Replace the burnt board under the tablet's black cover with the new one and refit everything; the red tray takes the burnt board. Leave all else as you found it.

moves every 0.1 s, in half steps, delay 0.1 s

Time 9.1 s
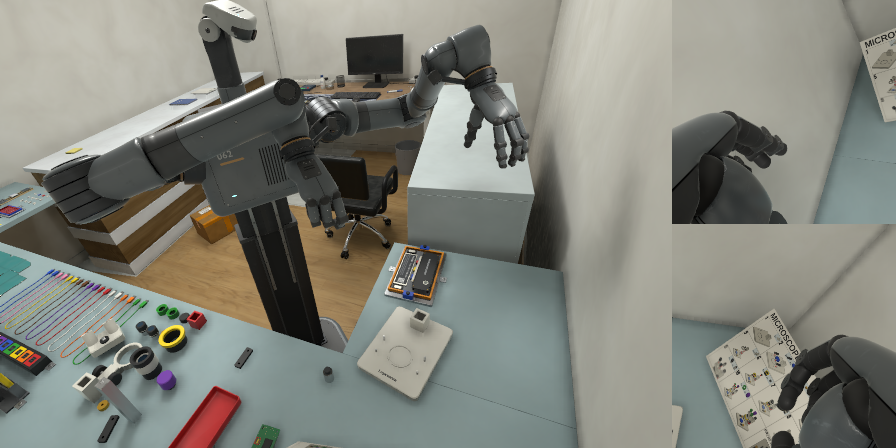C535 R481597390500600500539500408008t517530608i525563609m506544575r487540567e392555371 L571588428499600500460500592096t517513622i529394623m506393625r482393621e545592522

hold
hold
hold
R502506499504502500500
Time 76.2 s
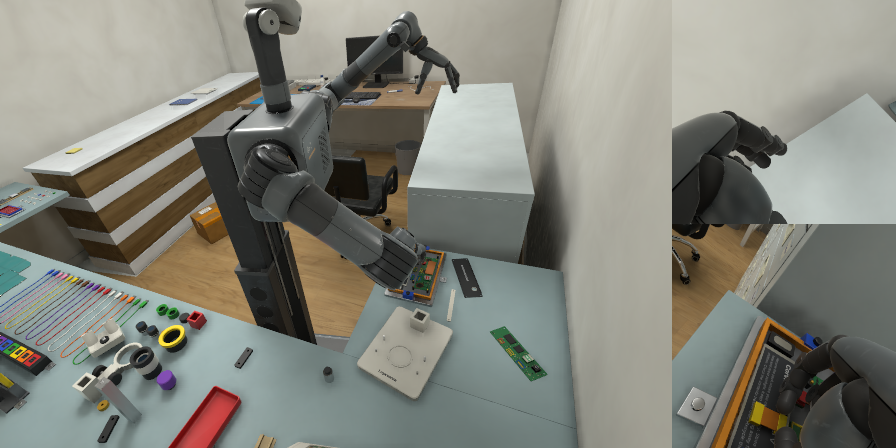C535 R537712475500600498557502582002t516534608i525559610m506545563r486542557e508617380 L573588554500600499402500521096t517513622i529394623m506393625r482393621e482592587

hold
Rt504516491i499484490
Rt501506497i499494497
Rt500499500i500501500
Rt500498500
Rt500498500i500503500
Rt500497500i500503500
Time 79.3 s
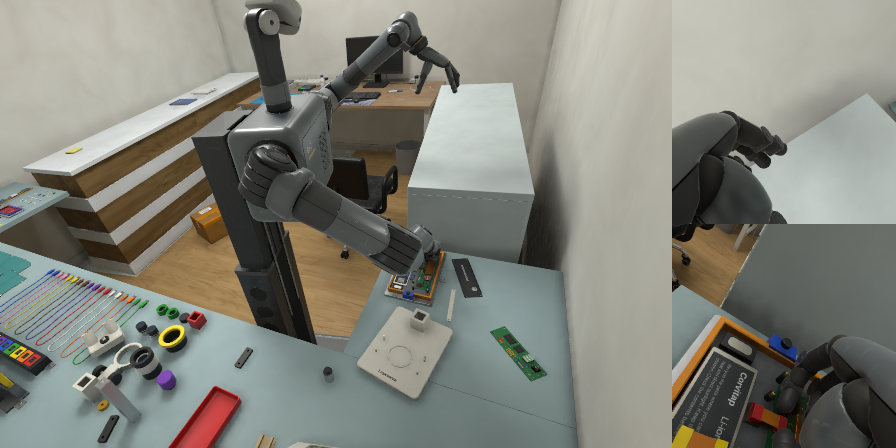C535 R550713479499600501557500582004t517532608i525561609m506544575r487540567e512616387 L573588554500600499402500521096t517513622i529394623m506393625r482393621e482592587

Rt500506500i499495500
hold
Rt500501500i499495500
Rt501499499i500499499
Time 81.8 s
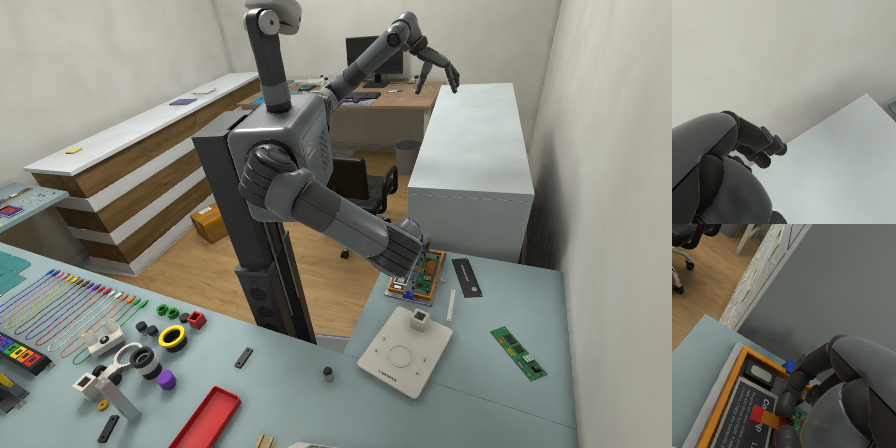C535 R541709483499600501557500582000t516536608i525557610m506545563r487542557e512616386 L573588554500600499402500521096t517513622i529394623m506393625r482393621e482592587

R500510500
hold
hold
hold
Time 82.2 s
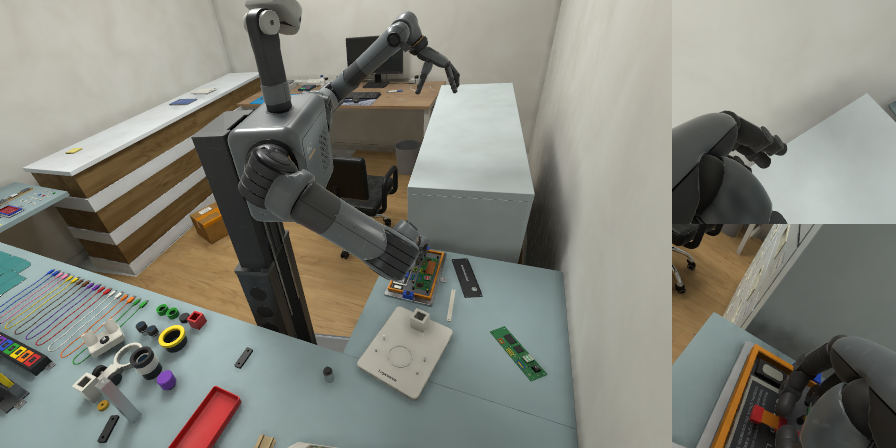C535 R540711483499600501557500582000t516536608i525557610m506545563r487542557e511618386 L574588554500600499402500521096t517513622i529394623m506393625r482393621e482592587

R500504500497500499500
R503508501495500498500
R503508501
R500506500
hold
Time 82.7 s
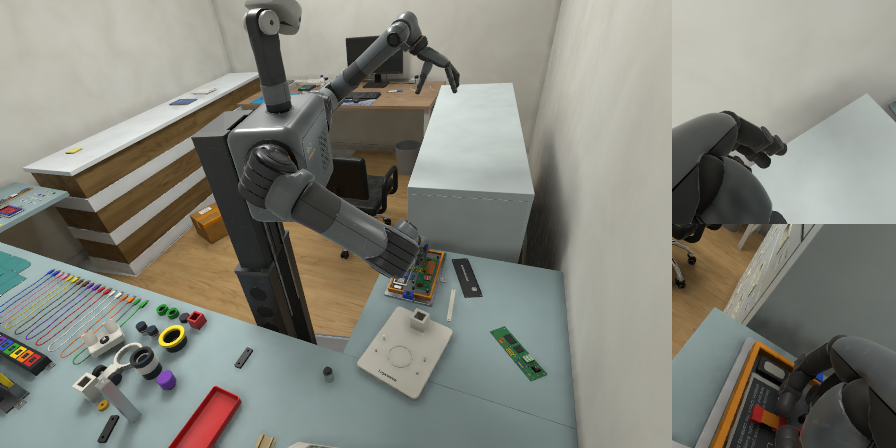C535 R541712483500600499557501582000t516536608i525557610m506545563r487542557e511618388 L573588554500600499402500521096t517513622i529394623m506393625r482393621e482592587

hold
Ri499480485r500501499
hold
Rt503511494i499489493
Rt500501500i500499500r500499501
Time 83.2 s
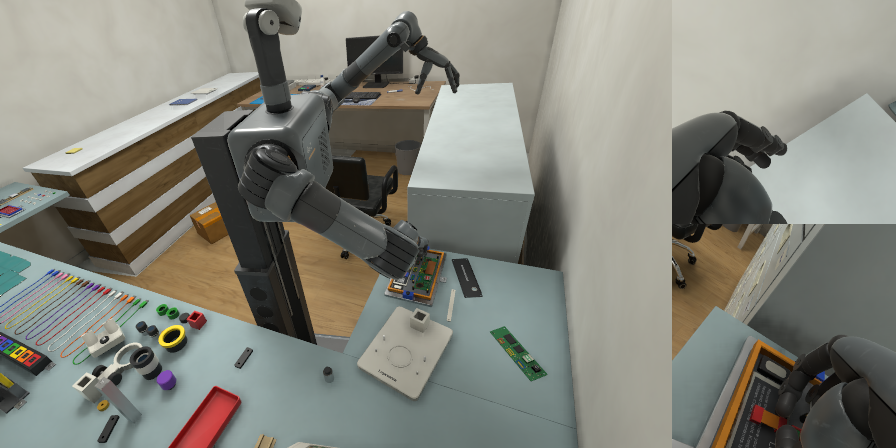C535 R541712483500600499557501582000t516535608i525557610m506545563r487542557e511619388 L573588554500600499402500521096t517513622i529394623m506393625r482393621e482592587

Rt500499500i500501500
Rt500498500i500502500
Rt500497500i500503500
Rt500496500i500504500m500500502r500500501
Rt501498500i500502500m500500506r500499505
Rm500498507r500498506
R500494500m500499508r500498506
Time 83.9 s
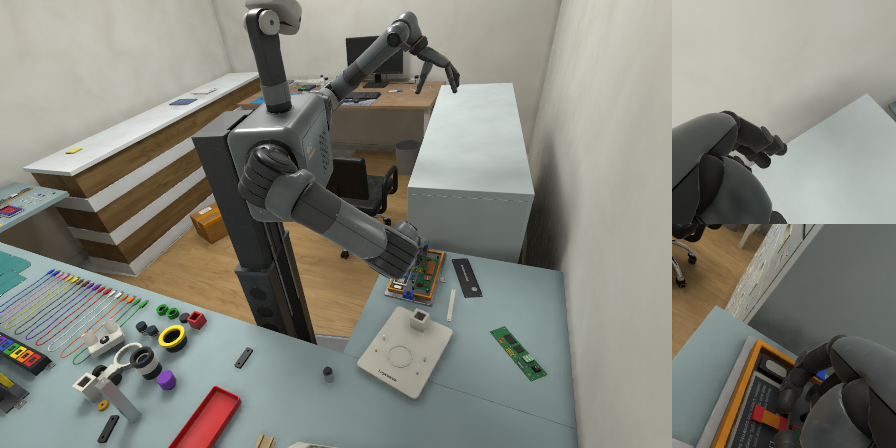C535 R541713483500600499557501582004t516532608i525561609m506545565r487542558e511619388 L573588554500600499402500521096t517513622i529394623m506393625r482393621e482592587

R500482500r500500505e511482499
R505472488t501500500m500501504
R509468467
R518474442t500498499i500502499r500500501
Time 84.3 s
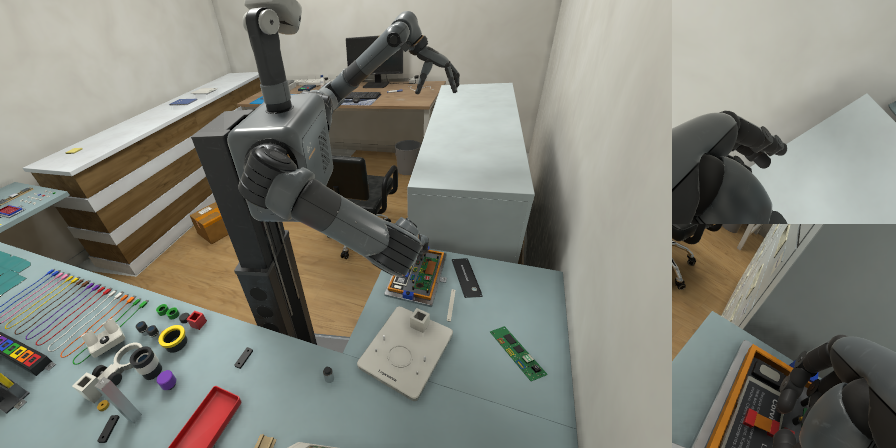C535 R541709482500600499557501582004t517532608i525561609m506544573r487540565e512615386 L573588554500600499402500521096t517513622i529394623m506393625r482393621e482592587

R526486419503502501500m500500501
R528498414t500498500
R521508427503500501500i500501500
R514516451
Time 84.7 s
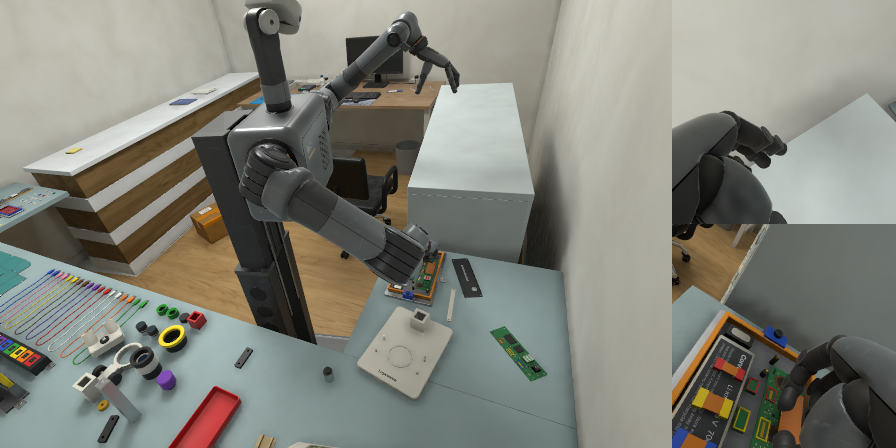C535 R546706467500600500558500581007t517530607i525562609m506544575r487540566e510610374 L573588554500600499402500521096t517513622i529394623m506393625r482393621e482592587

R508522477
R502520495
hold
hold
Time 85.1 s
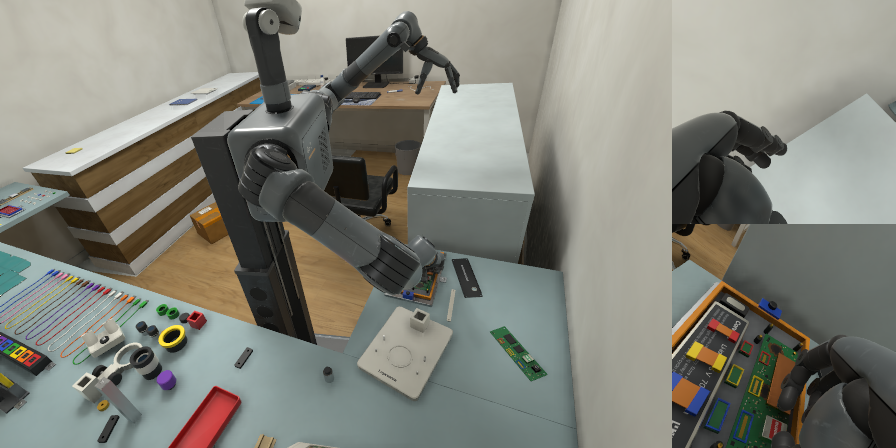C535 R548710460500600501558500582008t517529608i525563609m506544575r487540566e508611371 L573588554500600499402500521096t517513622i529394623m506393625r482393621e482592587

hold
R500504500
R500508500
R498510501
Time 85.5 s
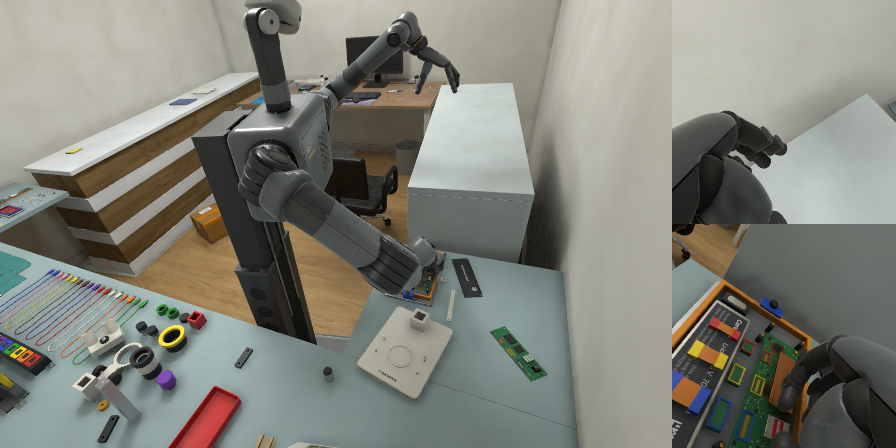C535 R548710460500600501558500582008t517529608i525563609m506544575r487540566e507612371 L573588554500600499402500521096t517513622i529394623m506393625r482393621e482592587

R498510501
R500508500
R500506500
R500504500
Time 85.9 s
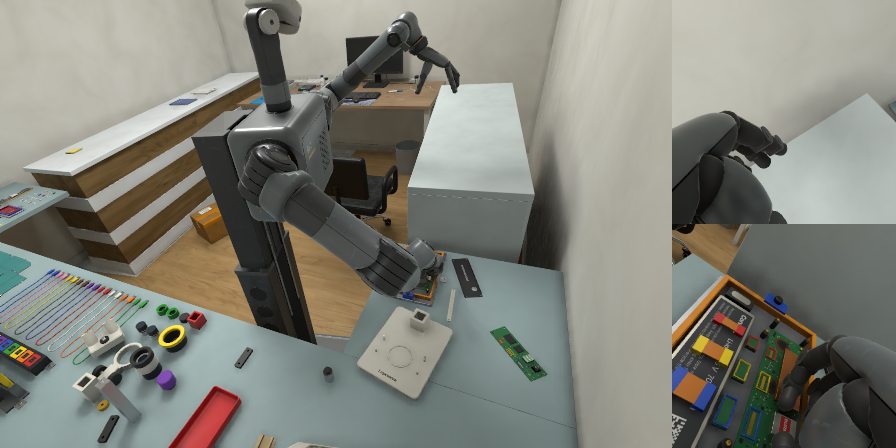C535 R548712460500600500558500582008t517529608i525563609m506544575r487540566e507613372 L573588554500600499402500521096t517513622i529394623m506393625r482393621e482592587

hold
hold
Rt500503500i500498501
Rt500506500i499496501
hold
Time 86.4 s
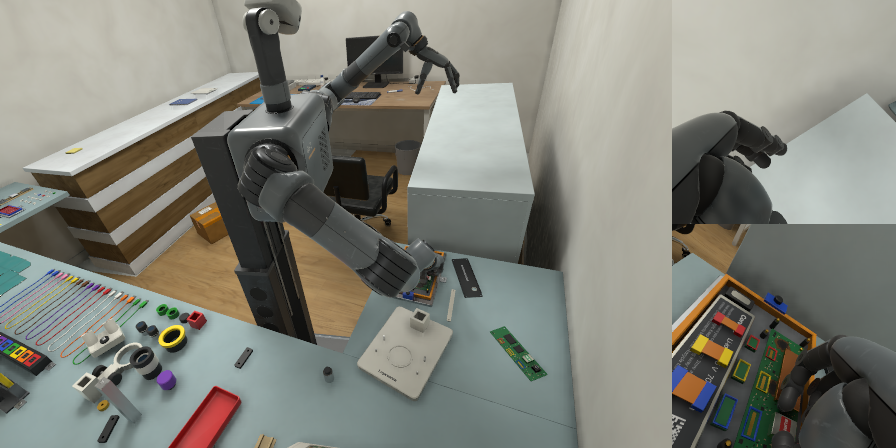C535 R548712460500600501558499582006t517531608i525562608m506544575r487540566e507614372 L573588554500600499402500521096t517513622i529394623m506393625r482393621e482592587

Rt500499499i499496500
Rt501502498i500497498
Rt501508495i499492495m500500497r500500498
Rt502515493i499489493r500500497
Rt503516492i499487492m500500497
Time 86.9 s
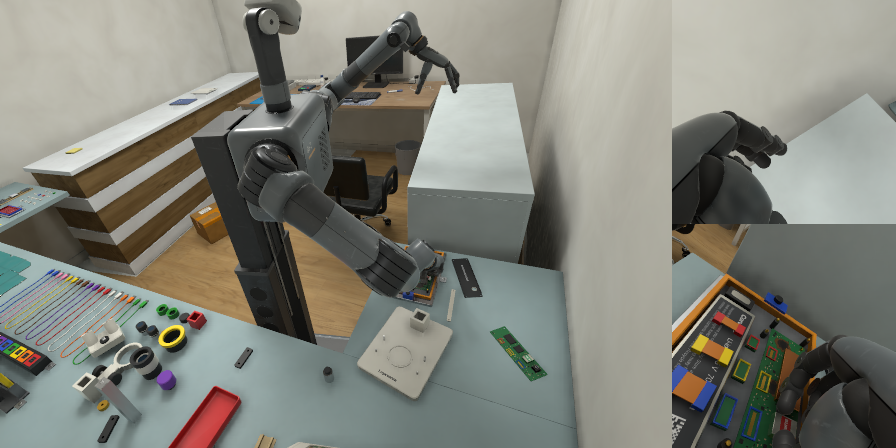C535 R548713460500600501558499582004t517531608i525559608m506544574r487540566e507614372 L573588554500600499402500521096t517513622i529394623m506393625r482393621e482592587

Rt503517492m500500497r500500497
Ri499486492m500500497r500500497
Rm500500497
Rm500500497r500500497
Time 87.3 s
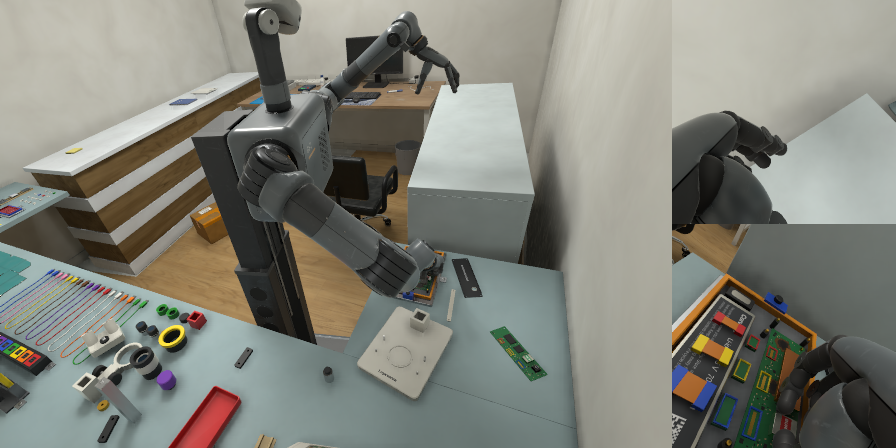C535 R548713460500600501558499581004t517531608i525559609m506544570r487540562e507614372 L573588554500600499402500521096t517513622i529394623m506393625r482393621e482592587

hold
R500502500m500500497r500501497
R500498500
R500492500m500500497r500501498
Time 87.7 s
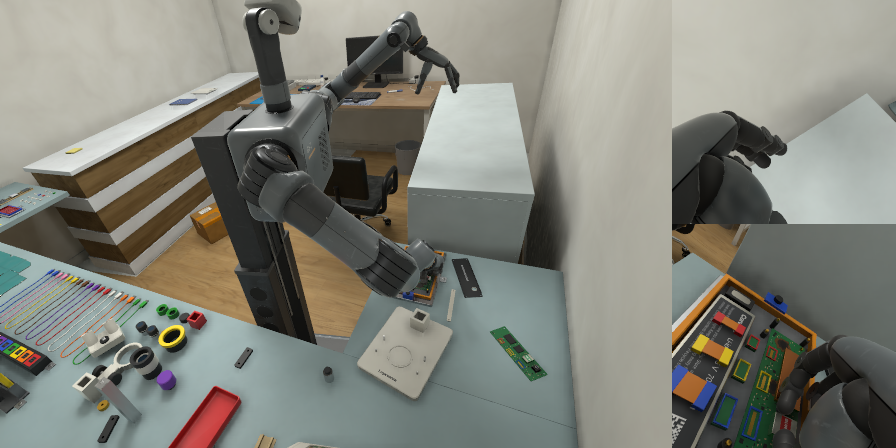C535 R548713460500600501558499581004t517531608i525559609m506544567r487541559e507614372 L573588554500600499402500521096t517513622i529394623m506393625r482393621e482592587

R500482500
R501472497e511474491
R503464489500498500500m500501499r500501499e514464488
R507464476500494500500e513456482
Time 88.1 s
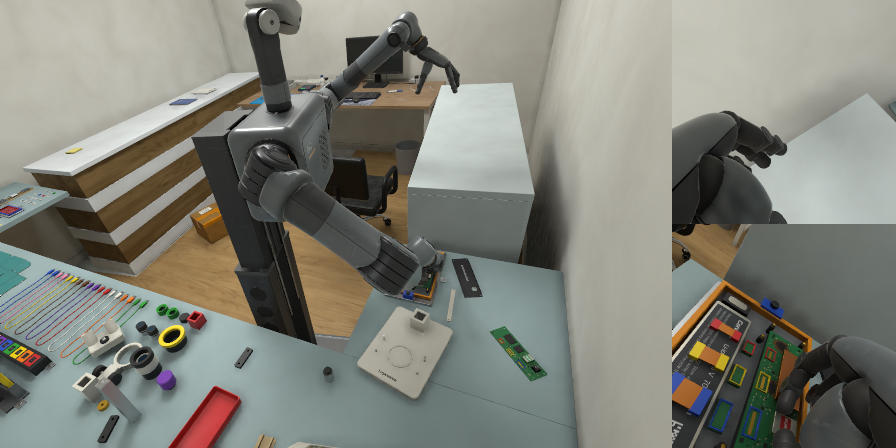C535 R548709460500600501558500581004t517532608i525560609m506544564r487542557e508611371 L574588554500600499402500521096t517513622i529394623m506393625r482393621e482592587

R515472453500492500500e506452474
R522480433500488500500
R526490419501486502500
R530496413501488502500
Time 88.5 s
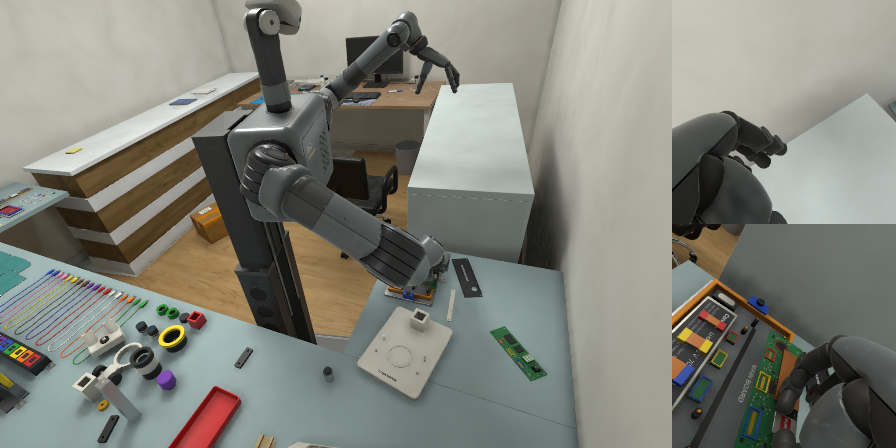C535 R551703451500600500553500585004t517532608i525560609m506545563r486543556e509601365 L573588554500600499402500521096t517513622i529394623m506393625r482393621e482592587

R530500413500488500500
R528500414500486500500
R527500412498486501500
R529498411498488501500
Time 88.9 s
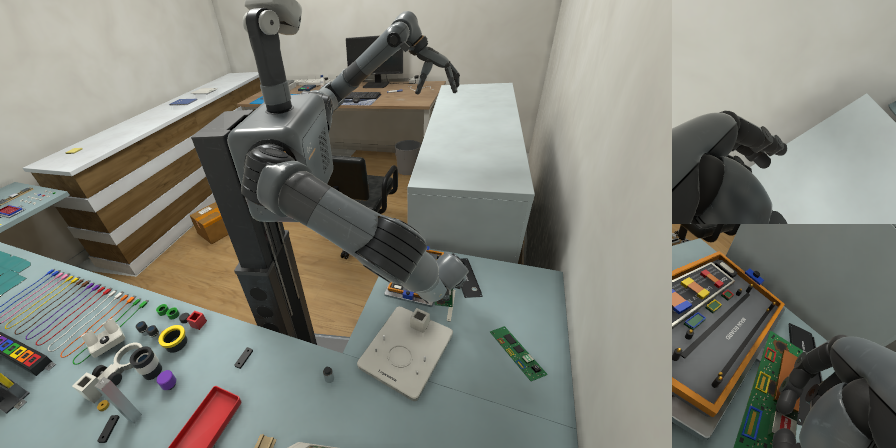C535 R557703432500600501544499590004t517532608i525560609m506545563r486543556e508593360 L573588554500600499402500521096t517513622i529394623m506393625r482393621e482592587

R530500413500488500500
R528500414500486500500
R527502412498486501500
R528504414498488501500
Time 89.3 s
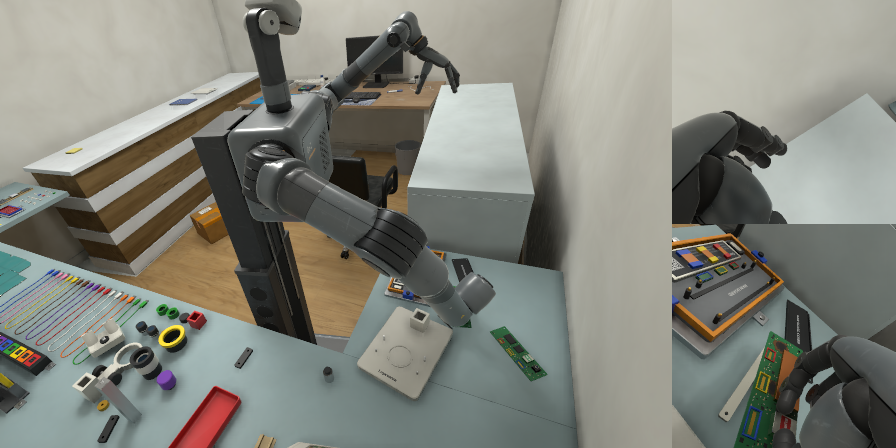C535 R563703412500600500535499594004t517532608i525560609m506545563r486543556e508589359 L573588554500600499402500521096t517513622i529394623m506393625r482393621e482592587

R527514421500488500500
R521528431500488500500e496550509
R515540453500490500500e495562516
R509546470498492501500e497562524
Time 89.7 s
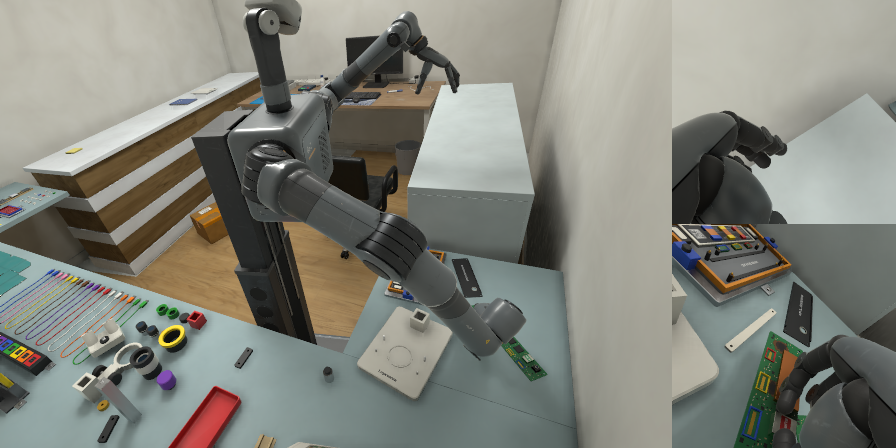C535 R569706395500600500525500597004t517532608i525560609m506545563r486543556e508594361 L573588554500600499402500521096t517513622i529394623m506393625r482393621e482592587

R505536488e495548519
R501522497
R500510500t503515493i499485490
hold
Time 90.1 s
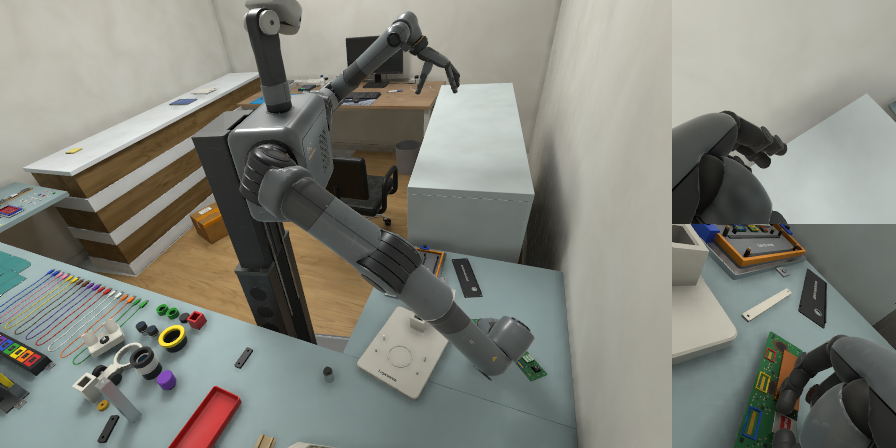C535 R570714391499600500522500598004t517532608i525560609m506545563r486543556e507604364 L574588554500600499402500521096t517513622i529394623m506393625r482393621e482592587

hold
hold
R500500500502500499500
R500504500506500499500
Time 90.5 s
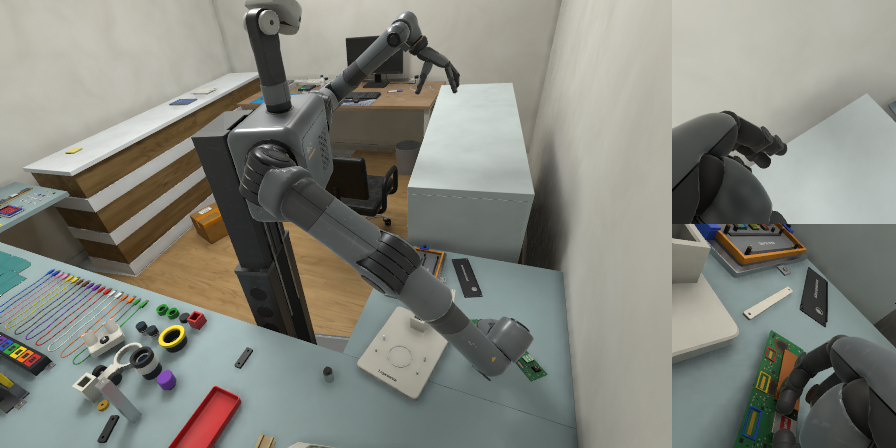C535 R570714391500600500522500598004t517532608i525560609m506545563r486543556e507605365 L573588554500600499402500521096t517513622i529394623m506393625r482393621e482592587

R501508497507500501500
R501508497507500501500
R501506497
R500506500503500501500
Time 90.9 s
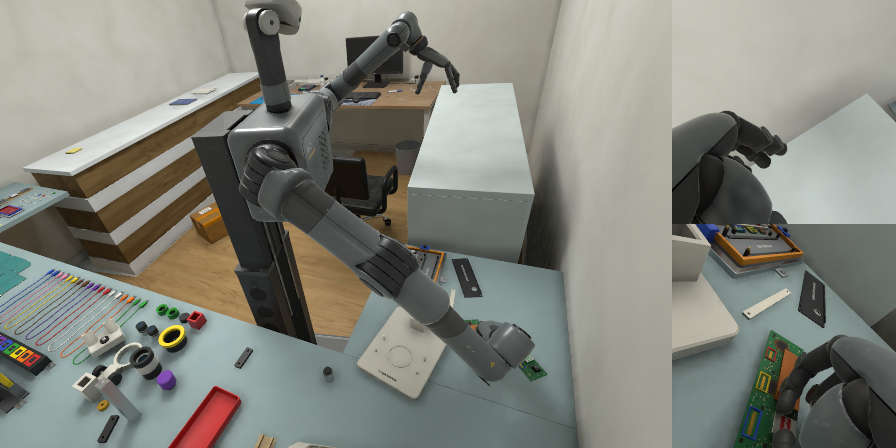C535 R570716391500600504522496597004t517532608i525560609m506545563r486543556e506608366 L573588554500600499402500521096t517513622i529394623m506393625r482393621e482592587

hold
R500504500
R500504500
R500504500
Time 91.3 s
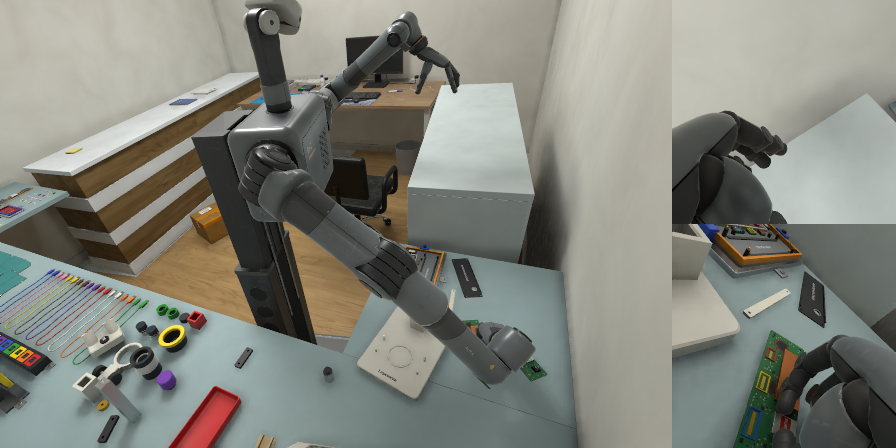C535 R571717391499600505522495597004t517532608i525560609m506545563r486543556e506611368 L573588554500600499402500521096t517513622i529394623m506393625r482393621e482592587

R500504500
R500500500
hold
R500500500
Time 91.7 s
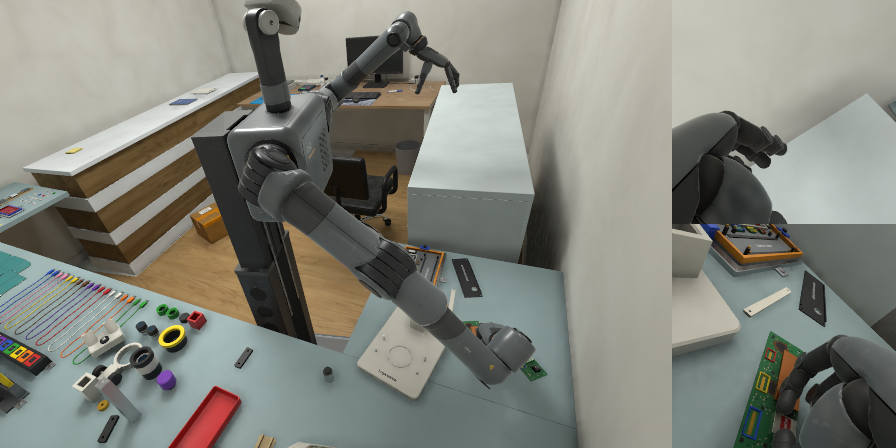C535 R571717391499600505522495597004t517532608i525560609m506545563r486543556e506611368 L573588554500600499402500521096t517513622i529394623m506393625r482393621e482592587

hold
hold
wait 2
Lt514491503i501494498m500497500
Lt545465499i502485493m500486497r499494498
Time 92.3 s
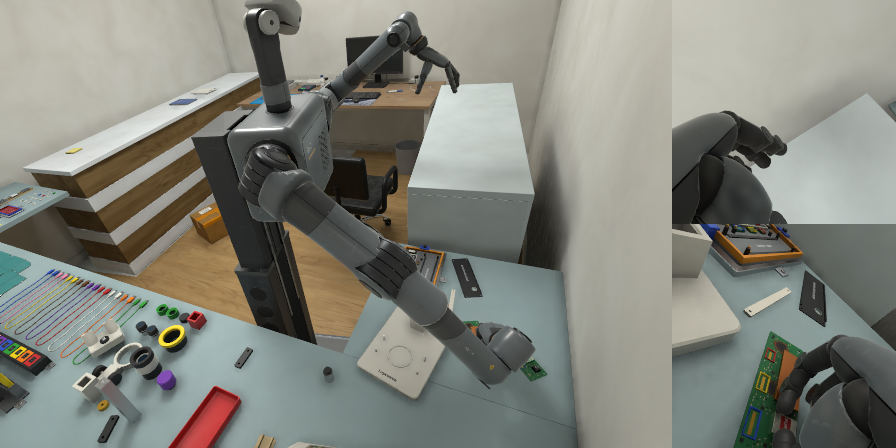C535 R571717391499600505522495597004t517532608i525560609m506545563r486543556e506611368 L573588554500600499402500521096t517513622i529394623m506393625r482393621e482592587

Lt560434482i503471481m500473492r498484493
Lt544413462i503470478m500463482r497470483
Lt505415453i503475477m500473485
Lt482444467i502488487m500485489
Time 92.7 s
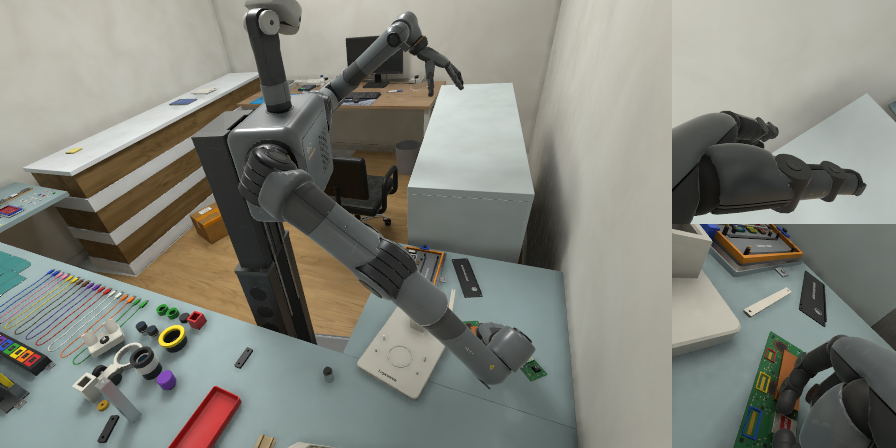C535 R571717391499600505522495597004t517532608i525560609m506545563r486543556e506611368 L573588554500600499402500521070t579455608i532370610m506367617r480377614e482592587

Lt481474486m500493493r499493494
Lt489494499i500501500m500503502r500498498
Lt493505508i499507506m500545520r502521513
Lt488512515i498516513m500595503r507573514
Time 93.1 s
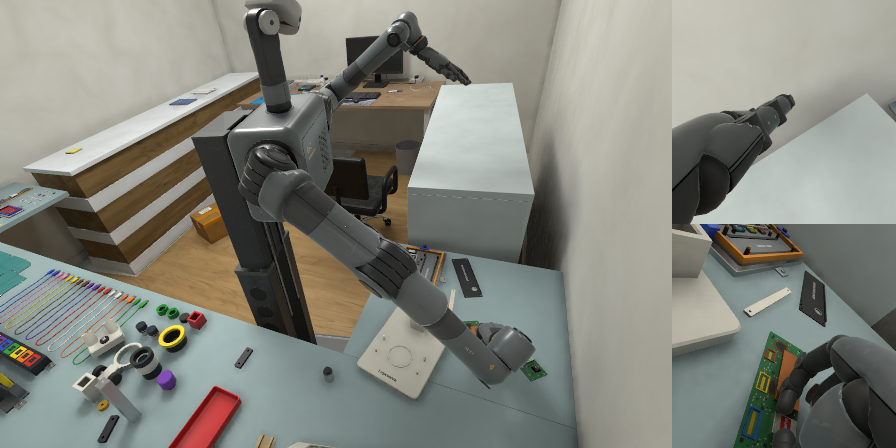C535 R571717391499600505522495597004t517532608i525560609m506545563r486543556e506611368 L573588554500600499402500521028t564401576i533361601m506351605r479360602e482592587

Lt480518516i497523515m500599464r508599477
Lt479516510i498518511m500564440r506577445
Lt483511505i499510505m500520454r502533443
Lt492505501i500504501
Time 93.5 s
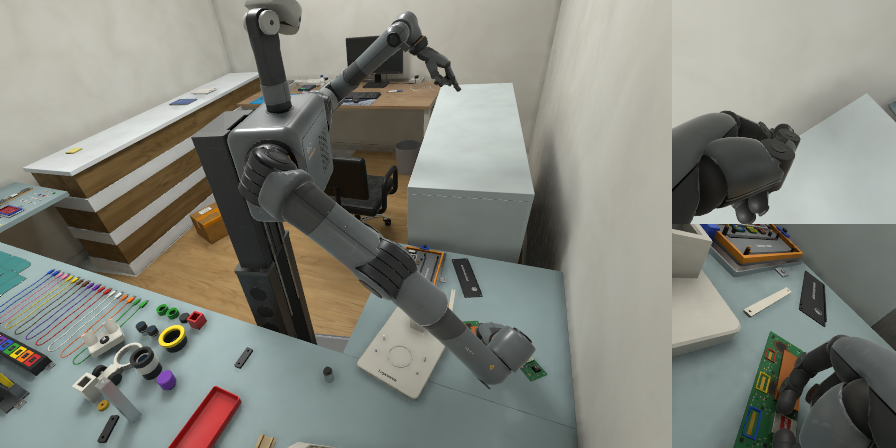C535 R571717391499600505522495597004t517532608i525560609m506545563r486543556e506611368 L573588554500600499402500521000t545416593i530387620m506458584r487459590e482592587

Lt497504502i500499499m500500495
Rt502512495i499487492 L502500499t499502501i500498498
Rt501505498i500495497 L510506490499500498500t499502501i500496498r500500499
Rt500499500i500501500 L521514477500500496500t499501499m500500499
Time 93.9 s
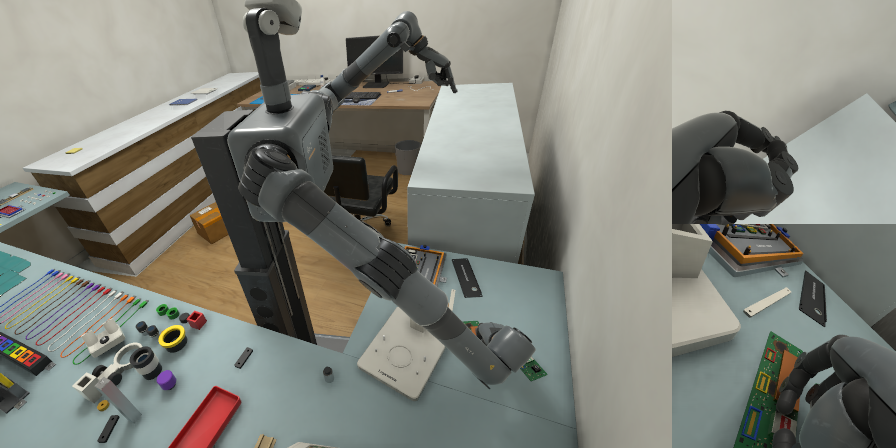C535 R571717391499600505522495597004t517532608i525560609m506545563r486543556e506611368 L574588554500600499402500521000t536422595i529394623m506460565r487463560e482592587

R500492500 L533520468499502494500t499500499i500496497
R500484500500502500500t500497500i500502500 L541526462498502492500
R500482500500514500500i500504500m500500502r500499502 L549540452499502489500
R498486501500528500500t500499500i500502500m500499505r500499505 L554554445500504488500
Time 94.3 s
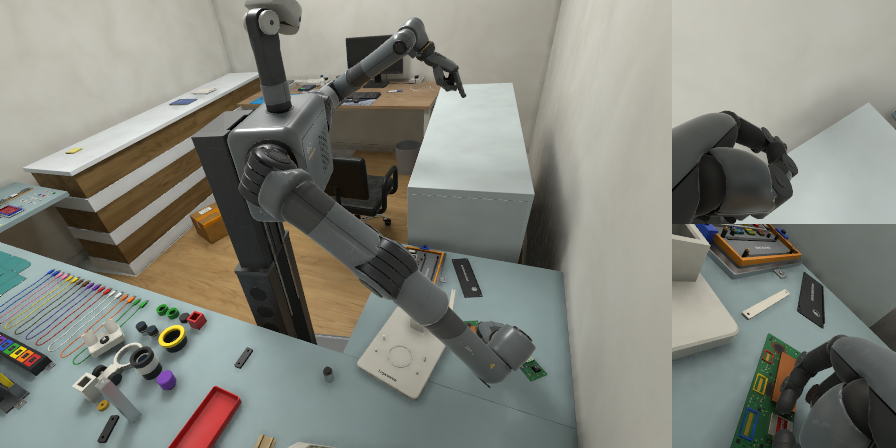C535 R571715391500600505522495597005t517531608i525561609m506545563r486543556e506609366 L580593547504600498402504522000t535423594i529394623m506460565r487463559e484590586

R498488501498536501500t500496500i500505500m500498507r500499505 L554562441502506487500
R500488504498538501500m500499508r500499505 L553568439504508486500
R499490507500536500500m500500506r500499505 L545574436504510486500
R500492509500536500500r500499505 L536578437504512486500e525472495
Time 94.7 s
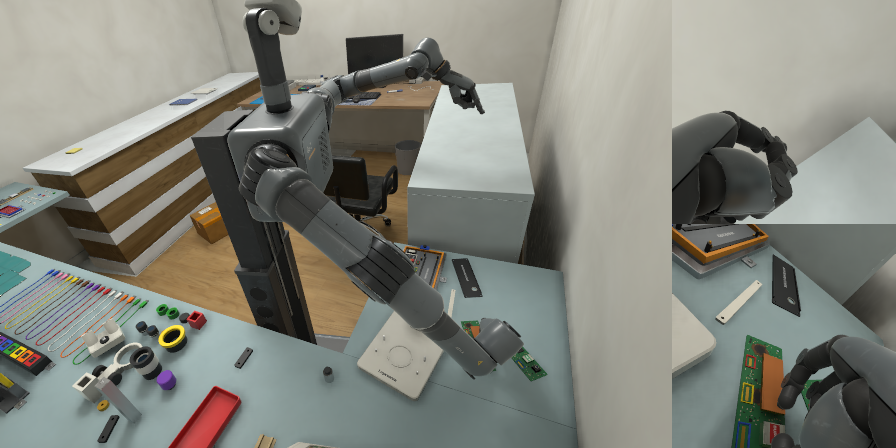C535 R571713392500600504546496589011t517527608i526565609m506543570r487541562e502602358 L593606535512599500404511526000t535423594i529394623m506460564r487463559e489585586

R501494511500536500500m500500502 L528580434504516486500e530484493
R500494512500536500500 L521580434505518488500e537514489
R498496513498536501500m500500501 L513578429506518490500e538548486
R500498512498538501500 L504576425504522491500e533572482
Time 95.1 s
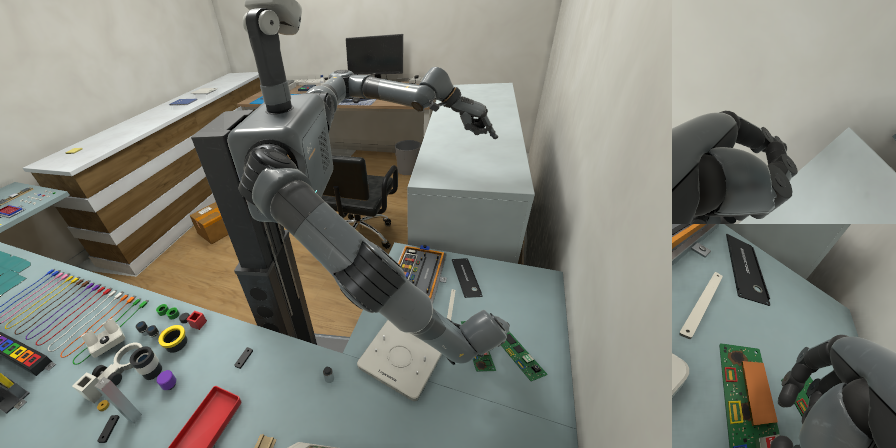C535 R571711394500600504568497573013t517526608i526567609m506544574r487540566e497601353 L599623521520598503409518537000t535423594i529394623m506460564r487463559e496583584

R501500513500538500500 L496574422502524492500e527576478
R500500512500536500500 L489572422503524494500
R500500512498536501500 L483568420502526495500
R500500512498536501500 L477566421503526496500
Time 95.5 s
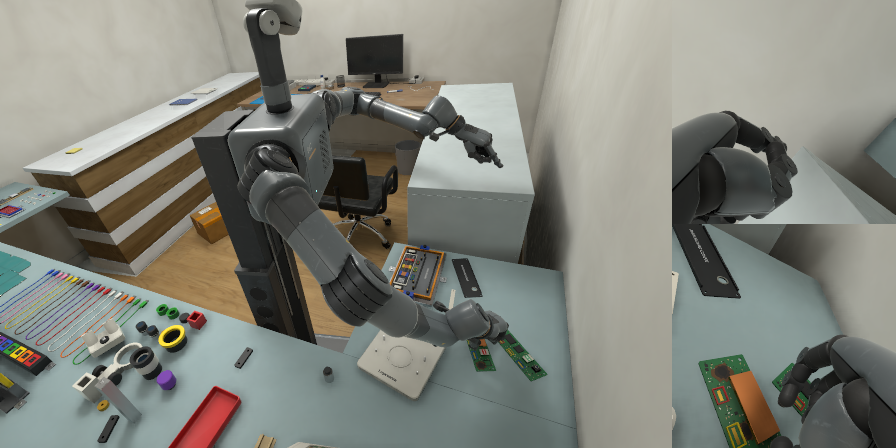C535 R571711397500600503586498551013t517526608i526567609m506544575r487540566e491605350 L599640504526597503417521552000t535423594i529394623m506460564r487463559e503598580

R501500513500536500500 L471566422501528497500
R501500513499536498500 L466562423501528497500
R501502513497536499500 L460560424500528500500
R500502516498536501500 L457558426501528502500
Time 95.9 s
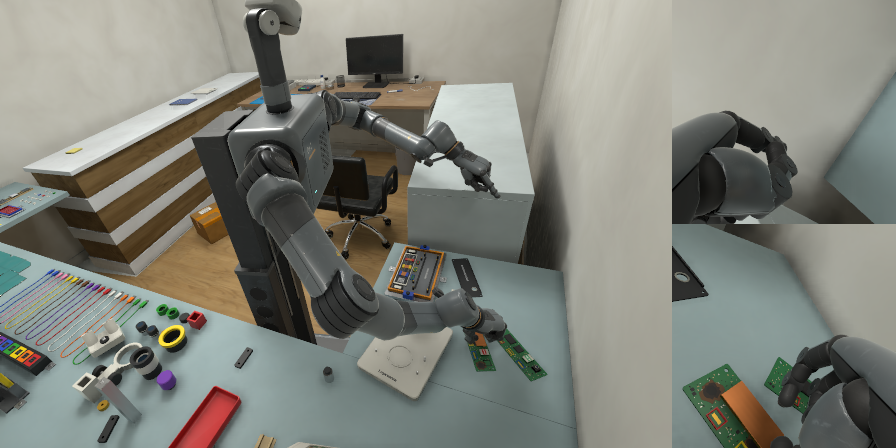C535 R571710399501600502597499525013t517526608i526567609m506544575r487540566e486612351 L593654487528596498430521569000t535423594i529394623m506460564r487463559e506610574

R501504513498536501500 L452558430501528502500
R501504513498536501500 L448558430499530503500
R500506512498536501500 L443556433497530504500
R499508510498534501500 L438556438498530505500
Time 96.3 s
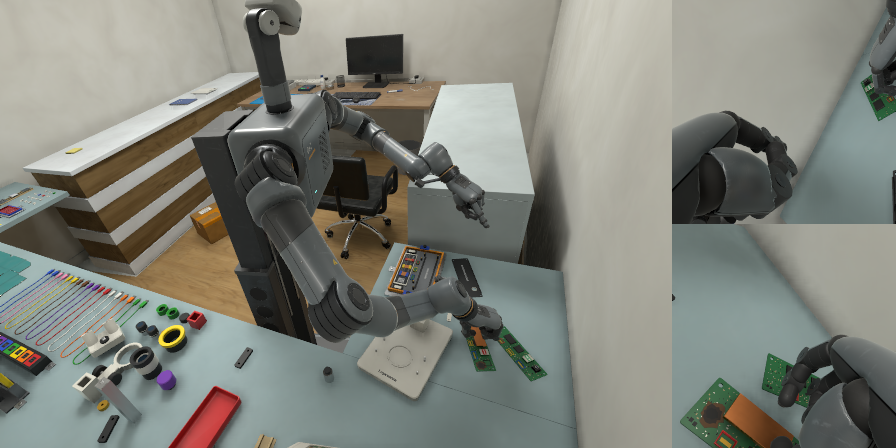C535 R571711402500600501600500498013t517526608i526567609m506544575r487540566e484619354 L582667471526596493447520582000t535423594i529394623m506460564r487463559e508617568

R501510506499524498500 L435556444499532507500
R499514503499514498500e505510513 L432558451500532509500
R500510500e506502506 L429562462502530512500
L427564472503530514500
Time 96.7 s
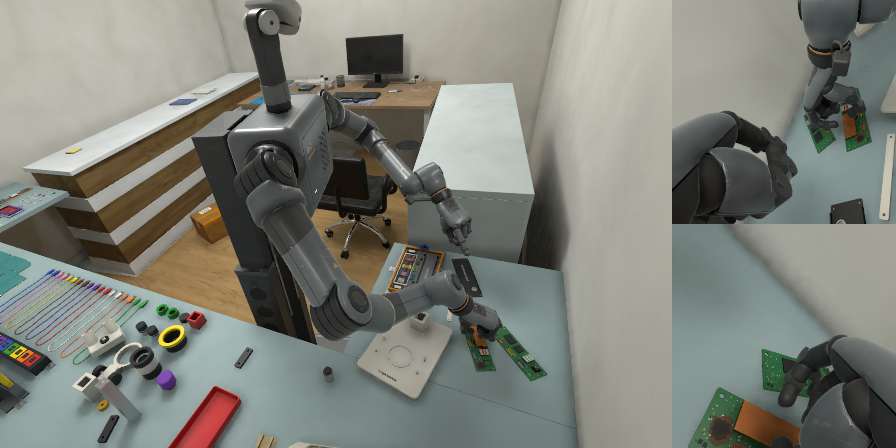C535 R571714403500600501598500479013t517526608i526567609m506544575r487540566e484624358 L567680458519597488467518593000t535423594i529394623m506460564r487463559e511621563

L438558486503526514500
L450548500505520513500
L464540509506516511500
R500500500 L475530512505512509500
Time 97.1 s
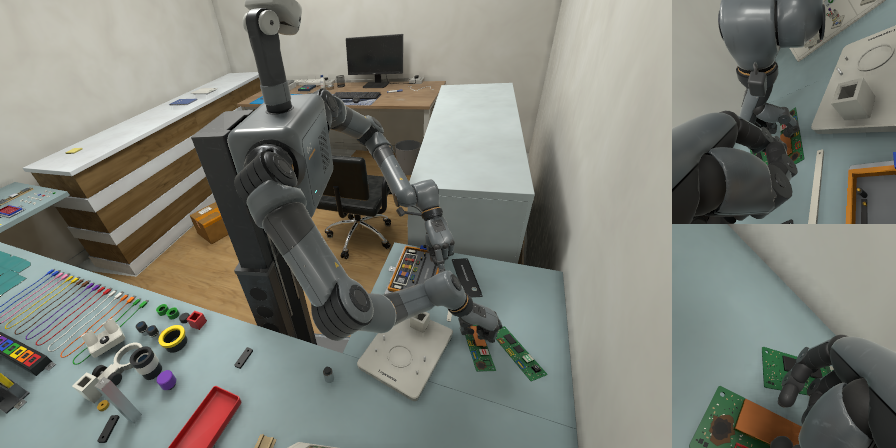C535 R571714403500600501598500478013t517526608i526567609m506544575r487540566e484624358 L553693454507599488484513598000t535423594i529394623m506460564r487463559e515620561

L487518509502506508500
L496506505
hold
hold
